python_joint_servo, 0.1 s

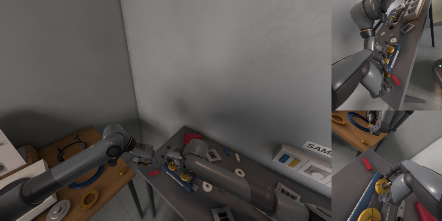R joints 40 39 -60 116 42 -60 18, 488 38 52, 1 0 -100, 52 85 0, 25, tips 17 17 124, 26 73 125, 6 44 75, -13 40 66. L joints 6 61 -15 138 77 -71 -19, 419 156 121, 0 -1 -100, -33 95 -1, 4, tips 17 -31 107, 25 -58 109, 6 -44 66, -13 -41 58. Torso joints 693. Base. Camera 138 16 619, 83 15 -54, 18 -98 0
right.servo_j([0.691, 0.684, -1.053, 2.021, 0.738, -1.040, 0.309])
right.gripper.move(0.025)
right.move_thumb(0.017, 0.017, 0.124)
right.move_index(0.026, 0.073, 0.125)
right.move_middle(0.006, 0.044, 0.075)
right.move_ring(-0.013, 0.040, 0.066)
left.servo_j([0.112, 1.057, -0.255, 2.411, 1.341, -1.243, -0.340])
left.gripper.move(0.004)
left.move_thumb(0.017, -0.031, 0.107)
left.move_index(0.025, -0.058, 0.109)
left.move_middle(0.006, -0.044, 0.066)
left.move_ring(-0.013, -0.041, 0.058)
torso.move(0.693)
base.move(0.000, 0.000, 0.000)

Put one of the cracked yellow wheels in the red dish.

right.servo_j([0.701, 0.689, -1.043, 2.034, 0.750, -1.055, 0.314])
right.gripper.move(0.009)
right.move_thumb(0.018, 0.028, 0.122)
right.move_index(0.025, 0.064, 0.123)
right.move_middle(0.006, 0.044, 0.072)
right.move_ring(-0.013, 0.040, 0.063)
left.gripper.move(0.000)
left.move_thumb(0.018, -0.033, 0.106)
left.move_index(0.025, -0.055, 0.108)
